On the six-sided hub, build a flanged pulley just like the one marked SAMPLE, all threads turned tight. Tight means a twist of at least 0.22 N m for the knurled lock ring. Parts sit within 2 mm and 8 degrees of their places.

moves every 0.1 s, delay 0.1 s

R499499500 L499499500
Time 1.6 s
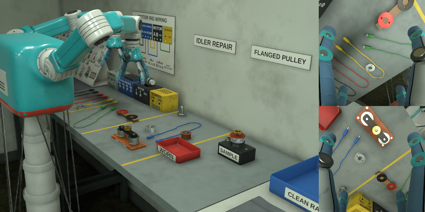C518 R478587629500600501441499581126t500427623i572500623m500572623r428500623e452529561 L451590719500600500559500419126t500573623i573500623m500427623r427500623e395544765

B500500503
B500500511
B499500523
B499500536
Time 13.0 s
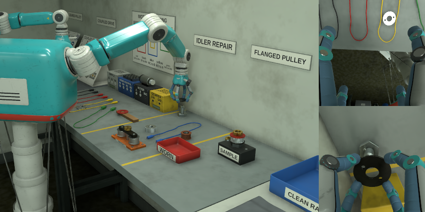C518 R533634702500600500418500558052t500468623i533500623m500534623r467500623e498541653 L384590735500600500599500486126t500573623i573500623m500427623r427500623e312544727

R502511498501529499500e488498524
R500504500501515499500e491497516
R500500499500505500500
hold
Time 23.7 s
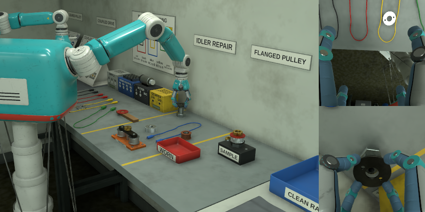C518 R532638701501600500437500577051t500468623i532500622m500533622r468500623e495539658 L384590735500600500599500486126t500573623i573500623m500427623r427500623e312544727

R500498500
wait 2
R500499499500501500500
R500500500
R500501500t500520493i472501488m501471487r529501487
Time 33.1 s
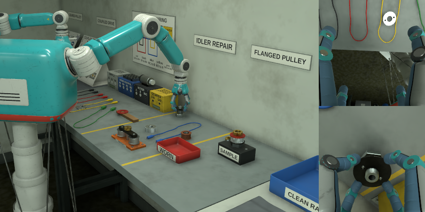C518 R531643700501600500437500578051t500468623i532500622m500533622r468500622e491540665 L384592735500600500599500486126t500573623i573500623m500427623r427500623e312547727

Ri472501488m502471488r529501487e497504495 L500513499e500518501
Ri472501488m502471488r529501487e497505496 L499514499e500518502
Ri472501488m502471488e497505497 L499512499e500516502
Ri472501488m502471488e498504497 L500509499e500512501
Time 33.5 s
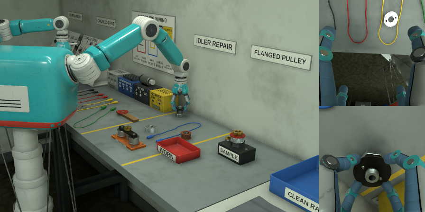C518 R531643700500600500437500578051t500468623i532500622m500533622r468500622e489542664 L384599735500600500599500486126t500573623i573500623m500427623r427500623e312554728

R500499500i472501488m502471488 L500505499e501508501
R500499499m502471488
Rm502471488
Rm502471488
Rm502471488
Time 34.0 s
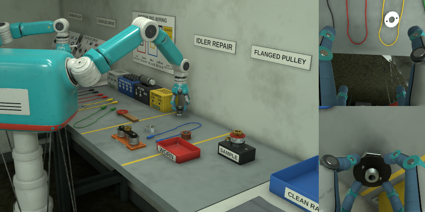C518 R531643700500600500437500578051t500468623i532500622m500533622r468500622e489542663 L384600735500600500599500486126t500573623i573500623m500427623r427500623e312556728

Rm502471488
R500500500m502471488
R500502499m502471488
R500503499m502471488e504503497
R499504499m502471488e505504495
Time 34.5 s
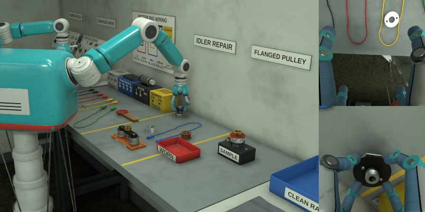C518 R531644700500600500437500578051t500468623i532500622m500533622r468500622e490543663 L384600735500600500599500486126t500573623i573500623m500427623r427500623e312556728

R500504499m502471488e504504496
R500504499m502471488e504504497
R500503500m502471488e504504498
R500503499m502471488e503504498
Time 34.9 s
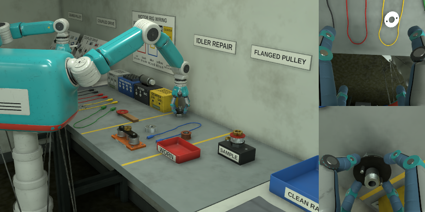C518 R531646700500600500437500578051t500468623i532500622m500533622r468500622e492545662 L384600735500600500599500486126t500573623i573500623m500427623r427500623e312556728

R499503499m502471488e503504499
R499504499m502471488e504504497
R500503499m502471488e504504497
R500502499m502472488e504504497
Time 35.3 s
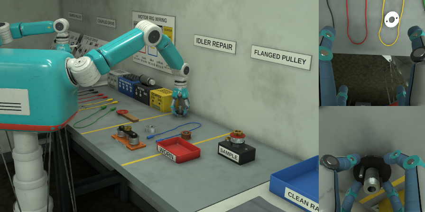C518 R531648700500600500437500578051t500468623i532500622m500533622r468500622e493547660 L384600735500600500599500486126t500573623i573500623m500427623r427500623e312556728

R500501500m502471488
Rm502472488
R500499499m503472488
Rm503472488
Rm503471488
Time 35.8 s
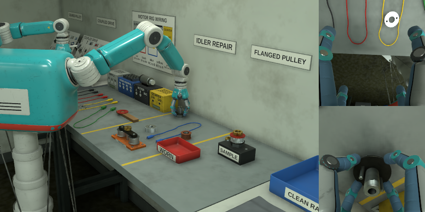C518 R531648700500600500437500578051t500468623i533500622m500533622r468500622e494547660 L384600735500600500599500486126t500573623i573500623m500427623r427500623e312556728

Rm503471488
Rm503471488
Rm503471488
Rt500519493i473500489m502473489r528500488
Rt500509497i486500496m501486496r514500495
R500498500t500499500i500500501m500500501r500500501
R500497500t500498500i501500500m500501500r499500500e502500496
R500497500t500498500i502500500m500502500r498500500e504501493
R499491499t500497500i503500500m500503500r497500500e504498490
R500483499t500492500i508500500m500509500r491500500e503493487
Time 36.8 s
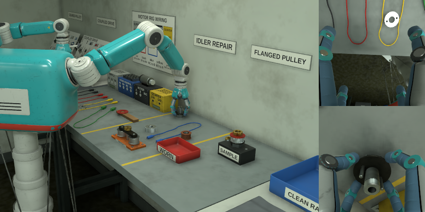C518 R531648700500600500437500578056t500465623i535500623m500535623r465500623e495547657 L384601735500600500599500486126t500573623i573500623m500427623r427500623e312557728

R499473498t500491500i509500500r491500500e502488483
R498464496500499500500e502485476
R493465489500498500500e502483470
R485475478500497500500e498480468
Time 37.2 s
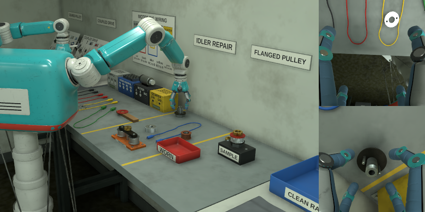C518 R530635699501600500436500577073t500457623i543500623m500543623r457500623e496541647 L384601735500600500599500486126t500573623i573500623m500427623r427500623e312556728

R479484470500496500500
R474491465500496500500
R472494462500496500500e484475475
R471497459500496500500e485480470
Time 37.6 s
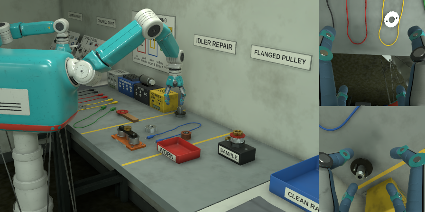C518 R520630686501600501432500573074t500456623i544500623m500544623r456500623e491530635 L384600735500600500599500486126t500573623i573500623m500427623r427500623e312556728

R471499458500496501500e487485468
R471500459500496501500e487488468
R470501459499496500500e486490468
R470504460499496500500e485491472
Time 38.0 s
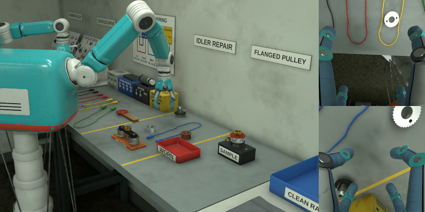C518 R507630668500600501427500569074t500456623i544500623m500544623r456500623e484524620 L384600735500600500599500486126t500573623i573500623m500427623r427500623e312557728

R472507462500496501500e487494477
R477513468500496501500e493497488
R483518477499496500500e500500502
R491519488499496500500e507503511
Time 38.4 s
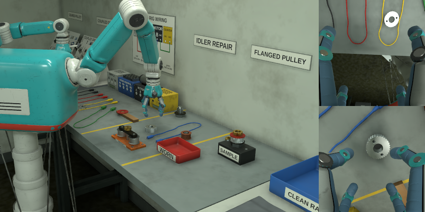C518 R496635654500600501423499564074t500456623i544500623m500544623r456500623e480522615 L384600735500600500599500486126t500573623i573500623m500427623r427500623e312556728

R498515497
R501507499500499500500
R500501499
hold
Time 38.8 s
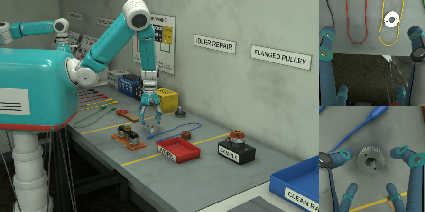C518 R495640652500600501421500562074t500456623i544500623m500544623r456500623e483523618 L384600735500600500599500486126t500573623i573500623m500427623r427500623e312556728

R500499500
R501501500t500505500i495500500m500495500r505500500
R501507500
R501514500t500505500i495500500m500495500r505500500
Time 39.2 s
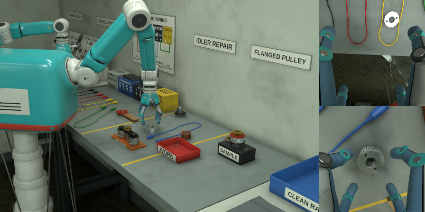C518 R495641652500600500421500562070t500458623i542500623m500542623r458500623e484524619 L384600735500600500599500486126t500573623i573500623m500427623r427500623e312556728

R501517500t500505500i495500500m500495500r505500500
R501516500t500505500i495500500m500495500r505500500
R500511499t500505500i495500500m500495500r505500500
R500506500t500505500i495500500m500495500r505500500
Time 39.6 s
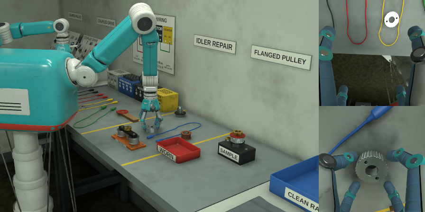C518 R495649652500600500421500562058t500464623i537500623m500536623r464500623e490529624 L384600735500600500599500486126t500573623i573500623m500427623r427500623e312556728

R500503500t500505500i495500500m500495500r505500500
R500500499t500505500i495500500m500495500r505500500
Rt500499500i495500500m500495500r505500500
Ri499500500m500499500r505500500
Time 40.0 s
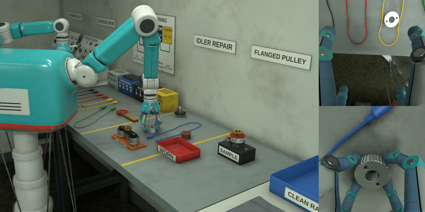C518 R495650652500600501421500562048t500470623i532500623m500531623r469500623e490529624 L384600735500600500599500486126t500573623i573500623m500427623r427500623e312556728

Rt500502499i498500499m500498499r502500499
Rt500509498i489500497m500490497r510500497
Rt500514496i482500494m500482494r517500494
R500496500t500515495i479500492m500479492r520500492
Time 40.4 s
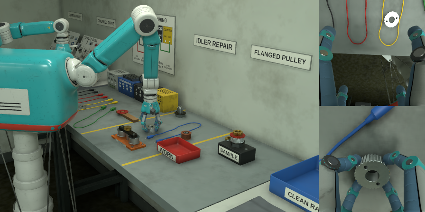C518 R495650652500600501421500562045t500471623i530500623m500530623r471500623e490529624 L384600735500600500599500486126t500573623i573500623m500427623r427500623e312556728

R500487500500499500500
R502477501500498500500
R506467507500498500500
R511462516500497500500
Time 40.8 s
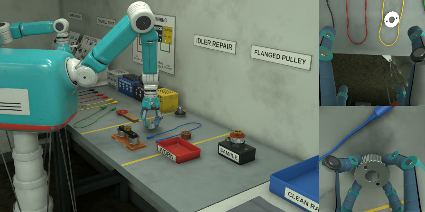C518 R496641654500600500420500560045t500471623i530500623m500529623r472500623e485524619 L384600735500600500599500486126t500573623i573500623m500427623r427500623e312556728

R520466527500497500500
R527475536500497500500
R531486542500497501500e525523506
R532493544500497500500e531531512
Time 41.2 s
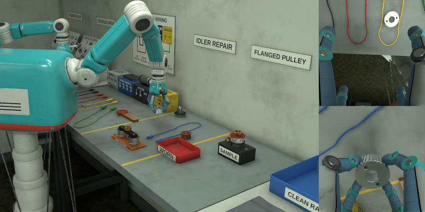C518 R507630668500600500417500556045t500471623i530500623m500529623r472500623e488528617 L384600735500600500599500486126t500573623i573500623m500427623r427500623e312556728

R533497544500497500500
R533498544500497500500
R533499545500497499500
R532501542500497499500
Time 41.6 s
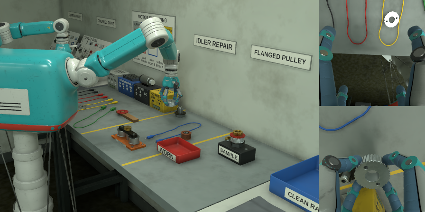C518 R522630688500600500414500552045t500471623i530500623m500529623r472500623e503547624 L384600735500600500599500486126t500573623i573500623m500427623r427500623e312556728

R527506535500498499500
R520509526500498499500
R511511514500498500500
R503510505500498500500
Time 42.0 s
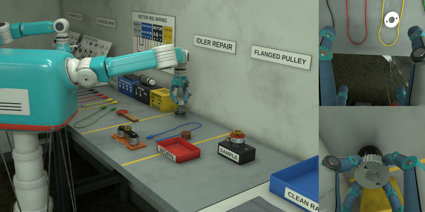C518 R531634700499600499413500549045t500471623i530500623m500529623r472500623e510568631 L384601735500600500599500486126t500573623i573500623m500427623r427500623e312556728

R500505500
R500500499501499499500
hold
hold
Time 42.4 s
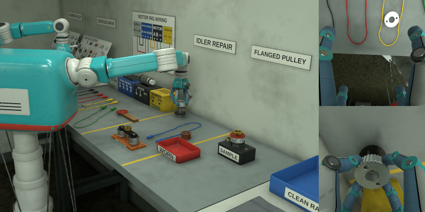C518 R531635700500600500412500548045t500471623i530500623m500529623r472500623e510569632 L384600735500600500599500486126t500573623i573500623m500427623r427500623e312556728

R500499499500501500500t500517494i476501490m500476490r523501490
R499499500500502500500t500520492i472501487m500472487r527501487
R499500500500502500500t500520491i471501486m500471486r528501486
R499502500i471501486r528501486
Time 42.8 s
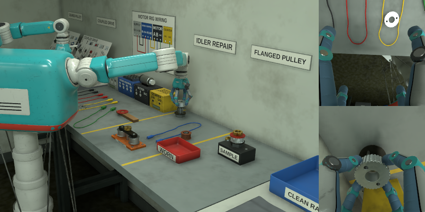C518 R531636700500600500413500549044t500471623i530500623m500529623r472500623e510569632 L384600735500600500599500486126t500573623i573500623m500427623r427500623e312556728

R499503500500501500500i471501486r528501486
R500503499
R500503499i471501486r528501486
R500504499i471501486r528501486
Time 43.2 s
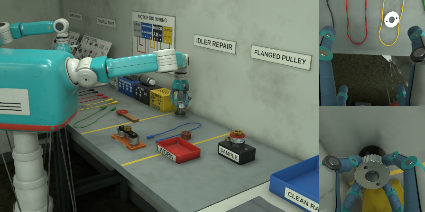C518 R531638700500600500414500550044t500472622i530500623m500529623r472500623e510570632 L384600735500600500599500486126t500573623i573500623m500427623r427500623e312556728

R500504499i471501486r528501486
R500503499i471501486r528501486
R500503499i471501486r528501486
R500504499i471501486r528501486
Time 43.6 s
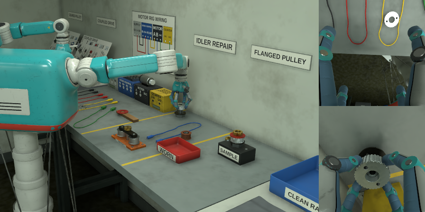C518 R531640700500600500414500550044t500472622i530500623m500529623r472500623e510571632 L384600735500600500599500486126t500573623i573500623m500427623r427500623e312556728

R500504499i471501486m499471486r528501486
R500503499i471502486m499471486r528502486
R500503499i471502486m499471486r528502486
R500503500i471502486m499471486r528502486
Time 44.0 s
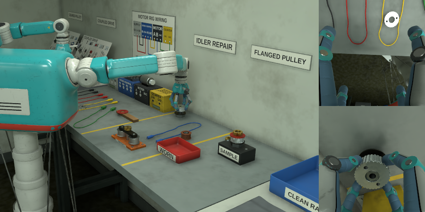C518 R531642700500600500414500550044t500472622i530500623m500529623r472500623e511572632 L384600735500600500599500486126t500573623i573500623m500427623r427500623e312556728

R500503500i471502487m499471486r528502487
R499503499i471502487m499471486r528502487
R499503499i471502487m499471486r527502487
R500503500i471502487m499471486r528502487
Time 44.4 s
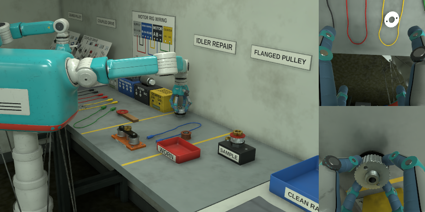C518 R531644700500600500414500550044t500472622i530500623m500529623r472500623e511573633 L384600735500600500599500486126t500573623i573500623m500427623r427500623e312556728

R500502499i471502487m499471486r528502487
Ri471502487m499471486r528502487
Ri471502487m499471486r527502487
Ri471502487m499471486r528502487
Ri471502487m499471486r528502487
Rt500514495i479502492m499479492r520502492
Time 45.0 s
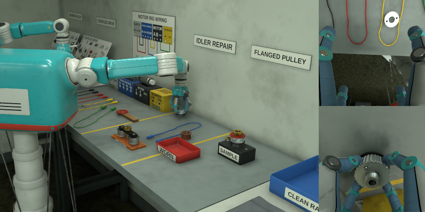C518 R531645700500600500414500550046t500470623i531500623m500530623r471500623e511574633 L384600735500600500599500486126t500573623i573500623m500427623r427500623e312556728

Rt500504498i494501498m500493498r506501498
R500498500t500499500i501500500m500501500r499500500
R500497500t500498500i502500500m500502500r498500500
R500494499t500497500i503500500m500503500r497500500
R500486499t500496500i504500500m500504500r495500500
R499477499500498500500t500490500i509500500m500510500r489500500
R498467500500493500500
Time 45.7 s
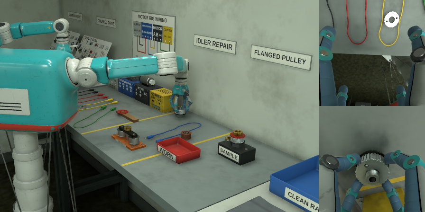C518 R531641700500600500413500550054t500466623i535500623m500534623r467500623e510571632 L384600735500600500599500486126t500573623i573500623m500427623r427500623e312556728

R495460500500486500500m500506500
R484459501500479501500
R472463502500475501500
R461476502500473500500
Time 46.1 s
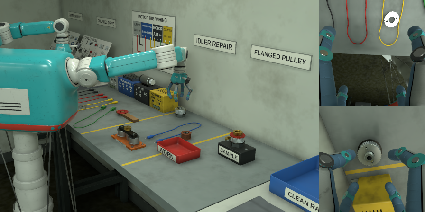C518 R526625701500600500404500527069t500459623i541500623m500541623r459500623e509563630 L384600735500600500599500486126t500573623i573500623m500427623r427500623e312556728

R454490502500472500500
R450496503500472501500
R450498503500473501500
R450500503500473501500
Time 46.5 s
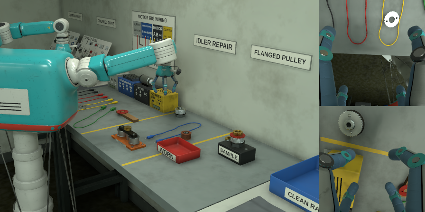C518 R506621702500600500401500485069t500459623i541500623m500541623r459500623e508561630 L384600735500600500599500486126t500573623i573500623m500427623r427500623e312556728

R450500503500473501500
R450499503500473500500
R450499503500473500500
R450499503500472501500
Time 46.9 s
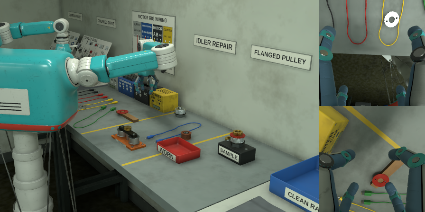C518 R484621704501600500416501446069t500459623i541500623m500541623r459500623e510570638 L384600735500600500599500486126t500573623i573500623m500427623r427500623e312556728

R451502503499473501500e498525534
R455513503499473500500
R463523502500473500500
R476530500500472501500
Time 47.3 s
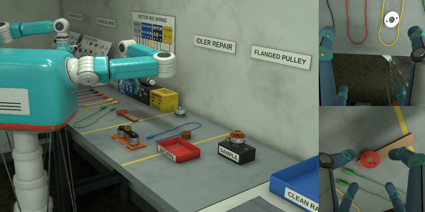C518 R463625706501600499445500417069t500459623i541500623m500541623r459500623e509582652 L384600735500600500599500486126t500573623i573500623m500427623r427500623e312556728

R488531499500473501500
R496526499500479501500
R499517499500485500500
R500508499500492500500
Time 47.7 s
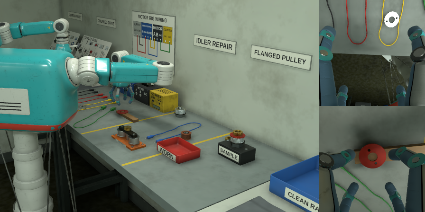C518 R459637706500600500478500403069t500459623i541500623m500541623r459500623e508589653 L384600735500600500599500486126t500573623i573500623m500427623r427500623e312556728

hold
hold
R501499500
R501505499
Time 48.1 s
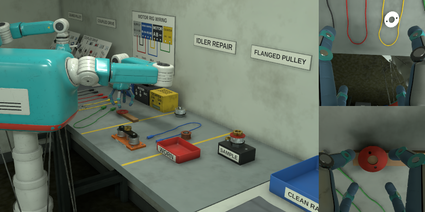C518 R459639706500600499482500402069t500459623i541500623m500541623r459500623e508589653 L384600735500600500599500486126t500573623i573500623m500427623r427500623e312556728

R501512498501501500500
R500517497
R500519498
R500514499
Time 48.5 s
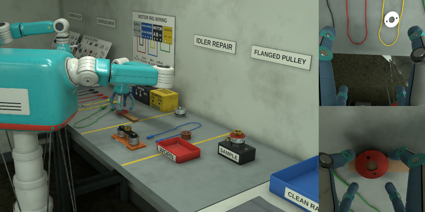C518 R459646705500600500481500402069t500459623i541500623m500541623r459500623e508593651 L384600735500600500599500486126t500573623i573500623m500427623r427500623e312556728

R500507499
R500502499
hold
hold
